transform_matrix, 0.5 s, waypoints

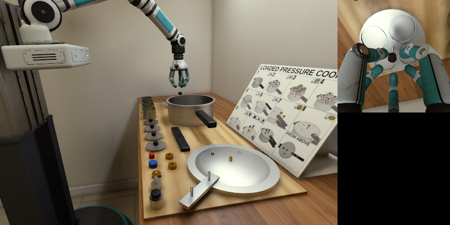R 637 317 140, -1 -1 -100, -27 96 0, 43, tips 0 -30 146, 28 -9 147, 18 24 147, -18 24 147, -28 -9 147. Base. Camera 375 -828 328, 16 94 -30, 98 -18 -4
matrix: -0.964 -0.266 -0.009 0.637 -0.266 0.964 -0.007 0.317 0.010 -0.005 -1.000 0.140; gripper: 0.043; thumb: 0.000 -0.030 0.146; index: 0.028 -0.009 0.147; middle: 0.018 0.024 0.147; ring: -0.018 0.024 0.147; little: -0.028 -0.009 0.147
base: 0.000 0.000 0.000

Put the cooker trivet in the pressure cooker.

matrix: -0.963 -0.269 -0.003 0.648 -0.269 0.963 -0.001 0.332 0.003 0.000 -1.000 0.138; gripper: 0.044; index: 0.028 -0.010 0.147; middle: 0.017 0.025 0.147; ring: -0.017 0.025 0.147; little: -0.029 -0.010 0.147
